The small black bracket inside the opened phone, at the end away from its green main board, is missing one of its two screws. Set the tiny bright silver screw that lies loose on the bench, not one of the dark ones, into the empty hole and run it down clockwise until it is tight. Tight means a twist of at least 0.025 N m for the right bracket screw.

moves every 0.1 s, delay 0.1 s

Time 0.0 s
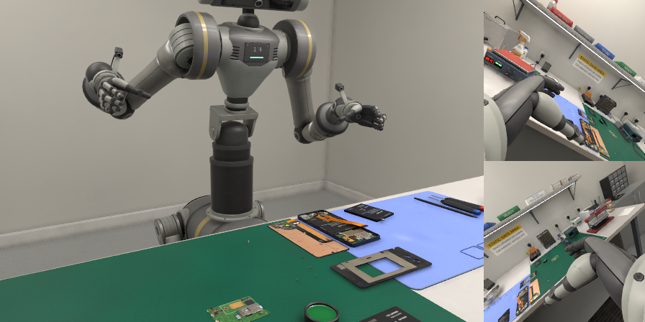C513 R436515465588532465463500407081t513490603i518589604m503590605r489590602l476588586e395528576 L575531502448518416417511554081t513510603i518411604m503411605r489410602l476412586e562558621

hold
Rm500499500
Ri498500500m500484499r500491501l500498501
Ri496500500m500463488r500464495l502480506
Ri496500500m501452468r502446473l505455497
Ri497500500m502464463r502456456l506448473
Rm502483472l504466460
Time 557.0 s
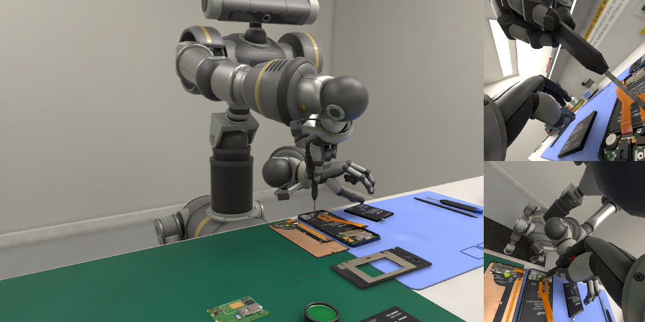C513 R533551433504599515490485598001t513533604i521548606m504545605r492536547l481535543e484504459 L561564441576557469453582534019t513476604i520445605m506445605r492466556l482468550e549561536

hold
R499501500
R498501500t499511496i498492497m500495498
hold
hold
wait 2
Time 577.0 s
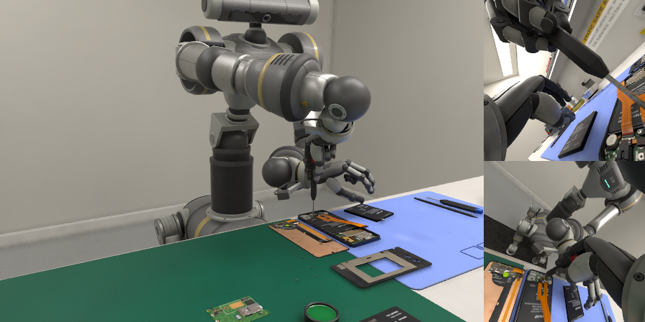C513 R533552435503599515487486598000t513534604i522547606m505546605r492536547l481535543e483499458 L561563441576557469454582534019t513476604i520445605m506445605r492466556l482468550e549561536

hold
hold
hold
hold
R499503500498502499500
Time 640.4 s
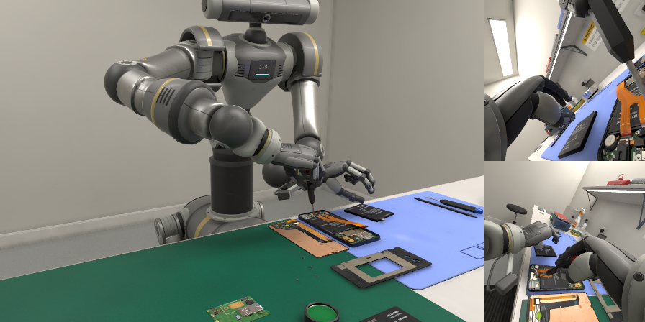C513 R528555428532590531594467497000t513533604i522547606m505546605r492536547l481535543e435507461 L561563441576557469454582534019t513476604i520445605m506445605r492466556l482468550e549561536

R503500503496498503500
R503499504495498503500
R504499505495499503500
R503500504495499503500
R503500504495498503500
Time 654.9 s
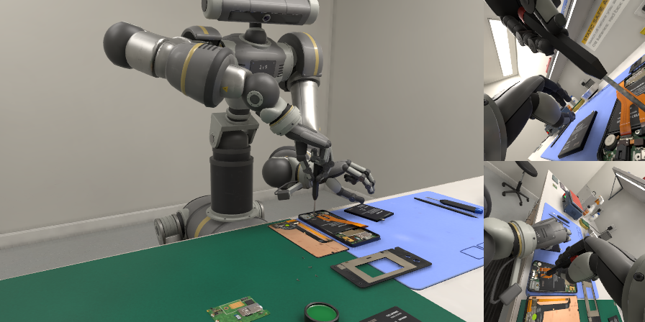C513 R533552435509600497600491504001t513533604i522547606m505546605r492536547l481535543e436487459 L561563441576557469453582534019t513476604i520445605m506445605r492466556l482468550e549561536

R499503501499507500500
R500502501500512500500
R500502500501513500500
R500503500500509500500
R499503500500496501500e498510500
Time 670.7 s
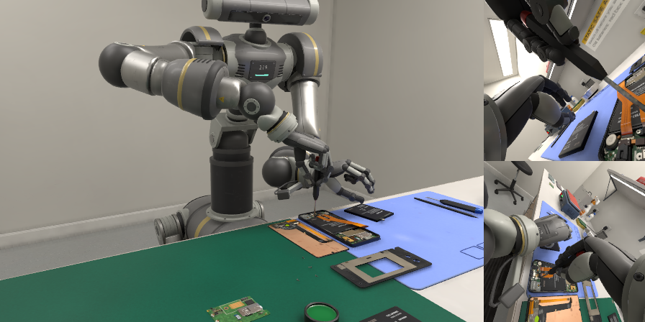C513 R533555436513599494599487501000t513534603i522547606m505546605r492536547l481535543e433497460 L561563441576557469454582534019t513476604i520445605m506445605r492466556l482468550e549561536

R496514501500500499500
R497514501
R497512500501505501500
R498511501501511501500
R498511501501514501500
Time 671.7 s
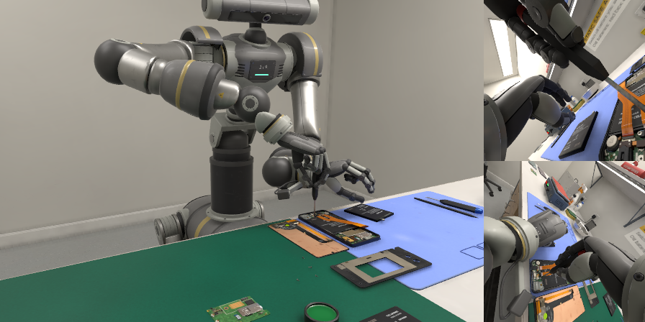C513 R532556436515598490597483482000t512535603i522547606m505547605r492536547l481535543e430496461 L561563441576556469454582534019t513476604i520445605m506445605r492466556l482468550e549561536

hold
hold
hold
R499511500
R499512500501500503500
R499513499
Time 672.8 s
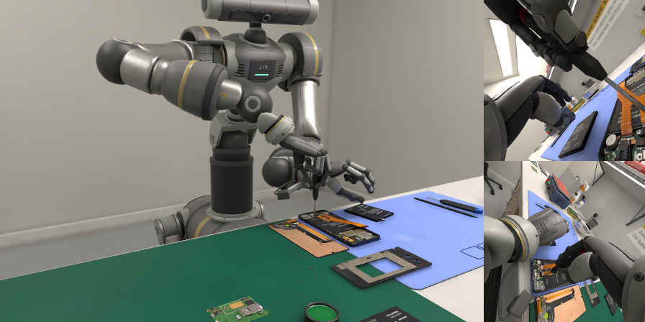C513 R533557436513599491597486481000t512535603i522547606m505546605r492536547l481535543e431496461 L561563441576557469454582534019t513476604i520445605m506445605r492466556l482468550e549561536

hold
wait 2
R499511499501501503500
R499511499501501505500
hold
hold
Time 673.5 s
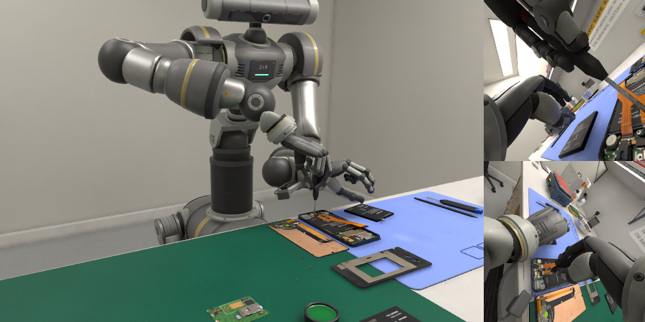C513 R533557436510599491597489481000t512535603i522547606m505546605r492536547l481535543e432495460 L561563441576557469454582534019t513476604i520445605m506445605r492466556l482468550e549561536

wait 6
Rt502511496
hold
hold
R498512500
R497513500500500502500
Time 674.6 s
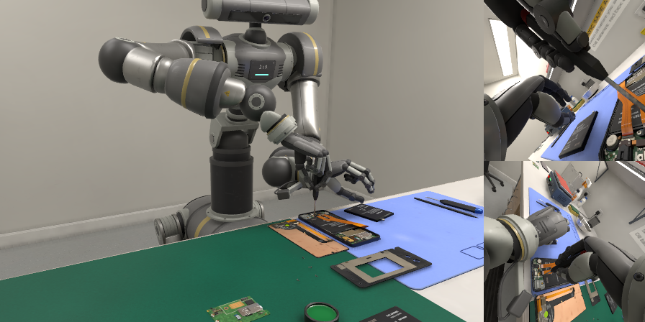C513 R533557436510599491597489481000t512535603i522547606m505546605r492536547l481535543e433495460 L561563441576557469454582534019t513476604i520445605m506445605r492466556l482468550e549561536

R497514500
R497514500500501502500
R498514501501508502500
R498513501501515502500
R498513501501520502500
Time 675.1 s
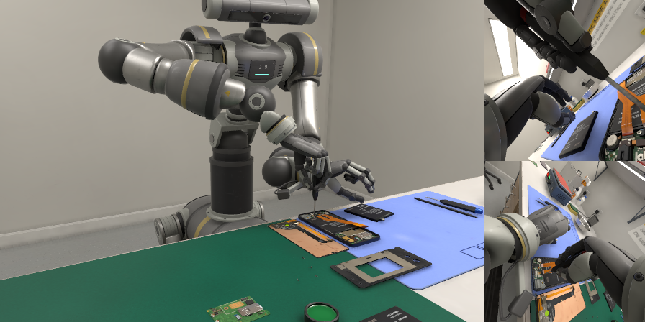C513 R532558436509599490597489479000t512535603i522547606m505546605r492536547l481535543e432496461 L561563441576557469454582534019t513476604i520445605m506445605r492466556l482468550e549561536

R498513501501521502500
R498513500501514502500
R498513500501506502500
hold
hold
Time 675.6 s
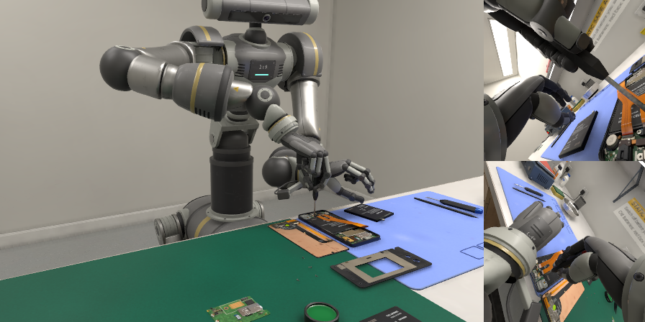C513 R533558436506599488587489452000t510535603i522546605m505548605r492536547l481535543e433499461 L561563441576557469454582534019t513476604i520445605m506445605r492466556l482468550e549561536

hold
R497514500
R497514500501502502500
R497515500501507502500
R498515500501513502500
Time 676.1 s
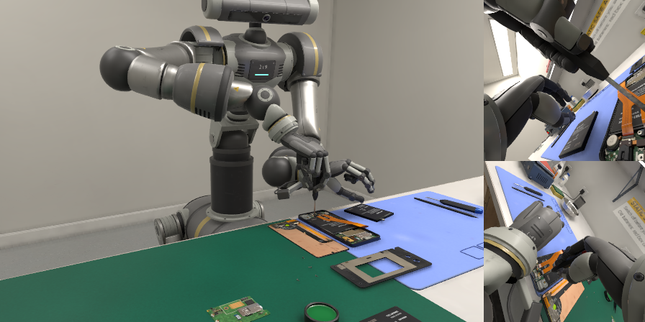C513 R533558436506599487587488452000t510535603i522546605m505548605r492536547l481535543e433499461 L561563441576556469454582534019t513476604i520445605m506445605r492466556l482468550e549561536

R498514500501517502500e509508497
R498514500501516502500e510507497
R498514500501510502500
hold
R497514499501502502500
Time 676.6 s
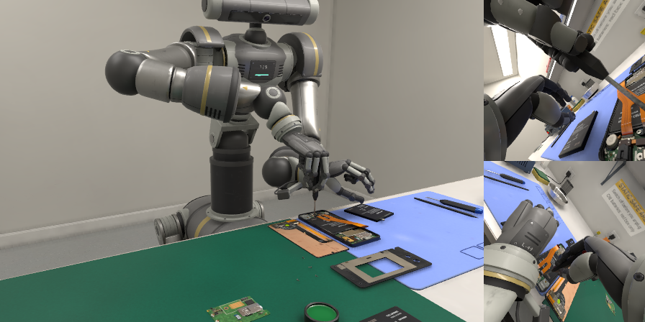C513 R533558436503599486574488433000t509536603i522546605m505547605r492536547l481535543e436501460 L561563441576557469454582534019t513476604i520445605m506445605r492466556l482468550e549561536

hold
hold
R497514499502500500500
R497515499503501498500
R497515499502505499500
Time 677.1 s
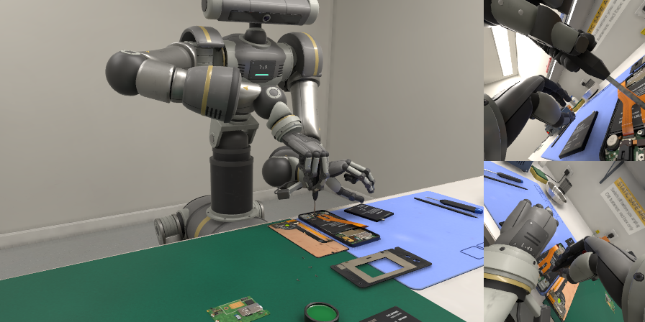C513 R533558436504599486573488433000t509536603i522546605m505547605r492536547l481535543e436502460 L561563441576557469454582534019t513476604i520445605m506445605r492466556l482468550e549561536

R498515500502510500500
R499515501502513501500
R498515501502513502500
R499515500502508502500
hold
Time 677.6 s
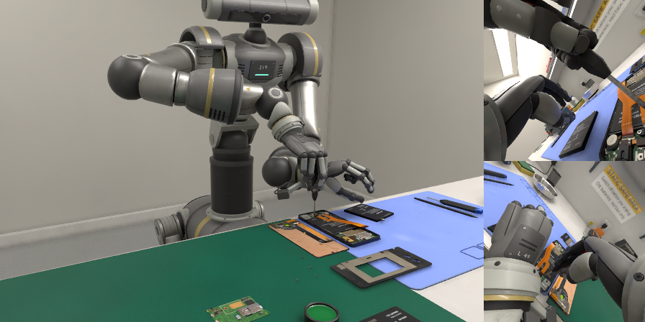C513 R532558436505599486560486421000t509536603i522545605m505547605r492536547l481535543e437504459 L561563441576556469454582534019t513476604i520445605m506445605r492466556l482468550e549561536

hold
R498511500
R498508500
R498504500
R498501500501501501500
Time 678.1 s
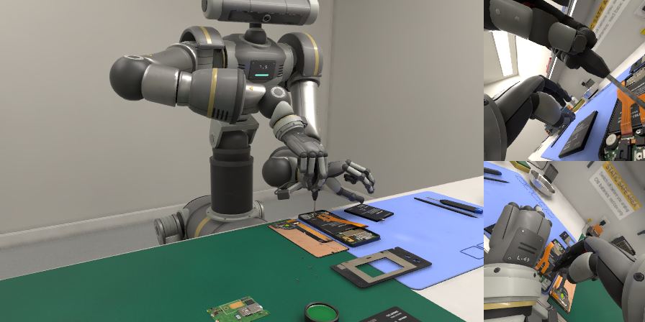C513 R533558436504599487559487420000t509536603i522545605m505547605r492536547l481535543e438504459 L561563441576557469453582534019t513476604i520445605m506445605r492466556l482468550e549561536

R499497500e501494500
R499493499500499501500
R500491499500492500500
R499494500500485500500
R499496499500482500500
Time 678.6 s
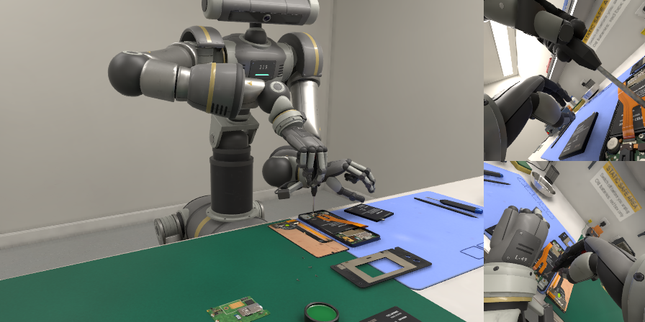C513 R532555436503599488562488422000t509536603i522546605m505547606r492536547l481535543e437501459 L561563441576556469454582534019t513476604i520445605m506445605r492466556l482468550e549561536

R499497499501482501500i496492497m500491496
R500498499501482501500
R499499499500481500500
R499500499500481499500e494491502
R500500500500483500500
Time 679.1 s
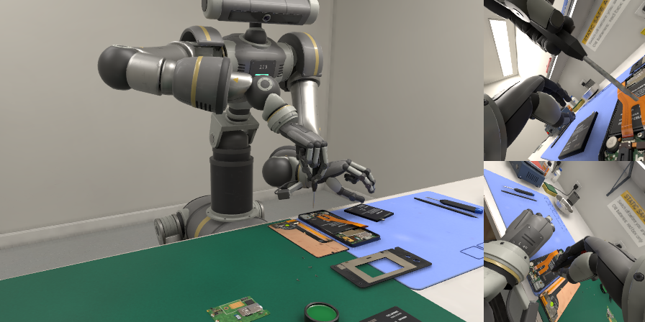C513 R532553436507599490585489448000t510536603i522546606m505546606r492536547l481535543e431498461 L561563441576556469454582534019t513476604i520445605m506445605r492466556l482468550e549561536

R500500499500489500500
hold
hold
hold
hold
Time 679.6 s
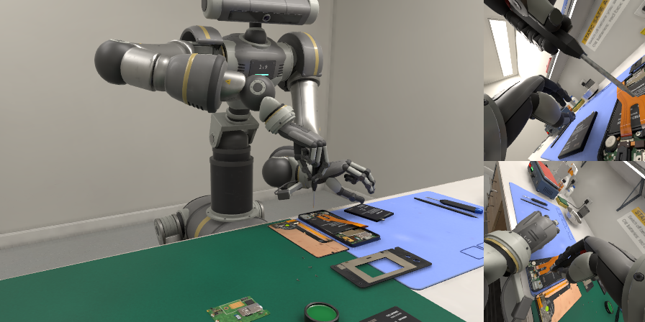C513 R532552436509599491592488463000t512535603i522548606m505545605r492536547l481535543e430496461 L561563441576557469454582534019t513476604i520445605m506445605r492466556l482468550e549561536

hold
hold
R500502500
hold
hold
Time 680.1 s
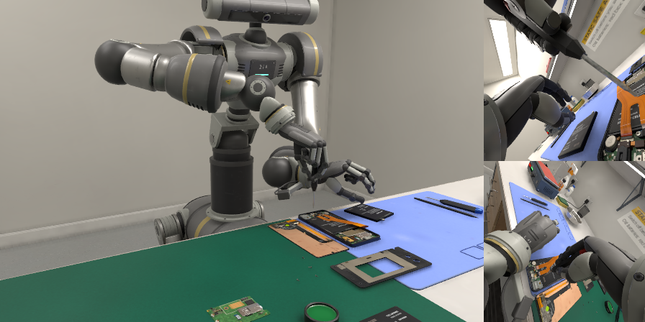C513 R532553436509599491592489463000t513535604i522549607m505544605r492536547l481535543e430496461 L561563441576557469454582534019t513476604i520445605m506445605r492466556l482468550e549561536

hold
R501497500500498500500 L498497502494502505500t500504500i500497500m500496500e510501500
R501494499500495500500 L496493504487503510500t500505500i500495500m500494500e518501501
R502493498500494500500 L495492505485504512500e521500501
R503494498500495500500 L494493505486504512500e520498501
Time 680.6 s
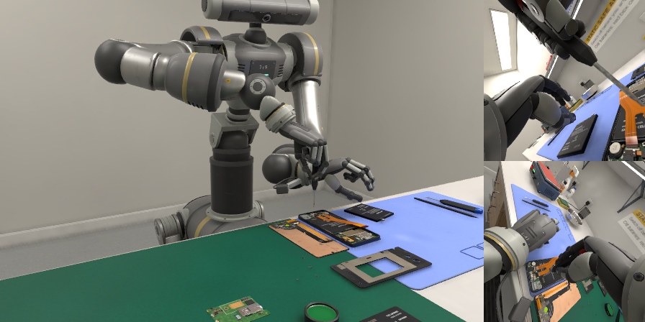C513 R532551436509599491593489466000t514535604i522549607m505544605r492536547l481535543e430495461 L560562442571559462448581528024t513479604i520442605m506442605r492466556l482468550e553561536

R505495497500495499500t500512495i496488496m500495497 L495493505486503512500e520497500
R506496497500494499500 L495494506485503512500e520497500
R507496497500494500500 L495494505485504512500e517498502
R508495496500494500500 L495494505486504512500e510501506
R510495497500494500500 L495494505486504512500
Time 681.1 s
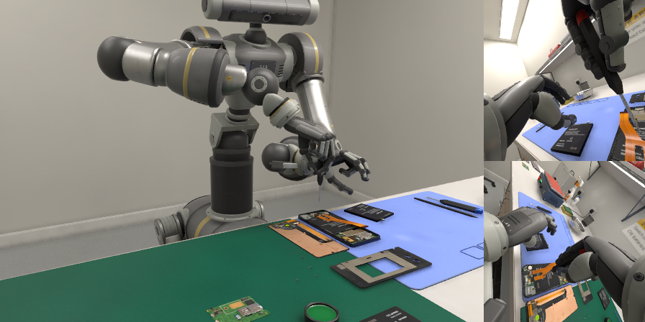C513 R535549434510599492596488476000t514535603i522550607m505544605r492536547l481535543e433494460 L556558444554560441432573511029t513481604i520440605m506439605r492466556l482468550e563560537

R510496497500495499500 L495496504485503512500
R510497497500495500500 L496496503485503512500
R510497497500494500500 L496496502486504511500
R511497497500494500500 L497497501486504511500
R511499498500494499500 L497497500485504512500e502504506
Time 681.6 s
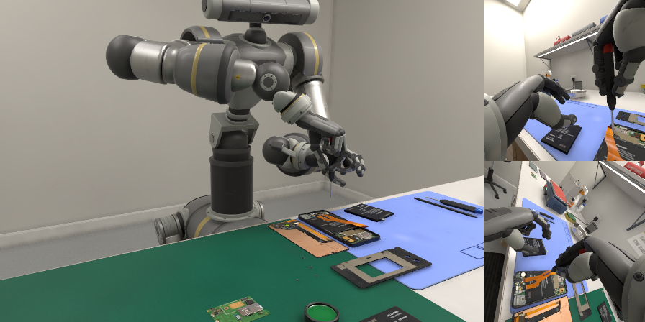C513 R540546432512599493598488486000t514535603i522550607m505543605r492536547l481535543e438493459 L553555445537552423418557499029t513481604i520440605m506439605r492466556l482468550e564563542

R510499498500495499500 L496497499485504512500
R510499499500495500500 L497498499486504511500
R509498499500494500500 L498498498486503511500
R509498500500494500500 L498499497485503512500
R507499501500494500500e509500498 L498499495485504512500
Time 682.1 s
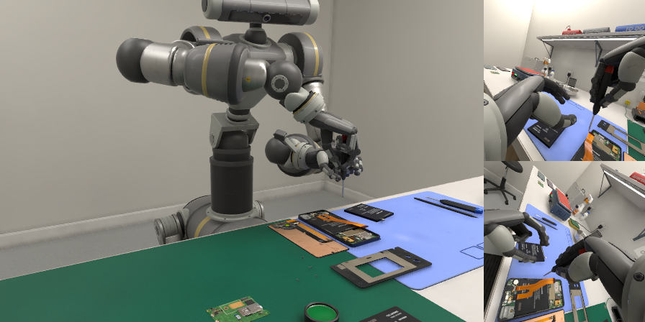C513 R546545432513599495599487497000t514535603i522550607m505543605r492536547l481535543e443495457 L551553444521535409407536492029t513481604i520440605m506439605r492466556l482468550e564565545

R507500502500495500500t498512495m500496497e508500499 L499499494485504512500
R506500503500495499500e506502499 L499500493486504511500
R504500503500495499500 L499501492486504511500
R501501501500497500500 L500502491486504512500e501500499
R501500501 L500500491486503511500e496500499
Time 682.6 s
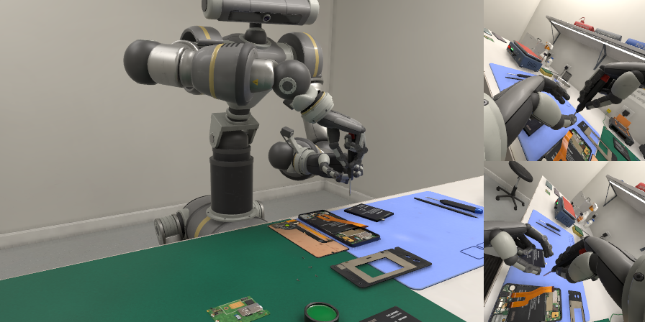C513 R549545433514599496599486507000t513535603i522550607m505544605r492536547l481535543e447496456 L550552441509512401401512493029t513481604i520440605m506439605r492466556l482468550e563566547

L500500491491502507500e493500498
L499500491
L500500492
L501500493
L501500496
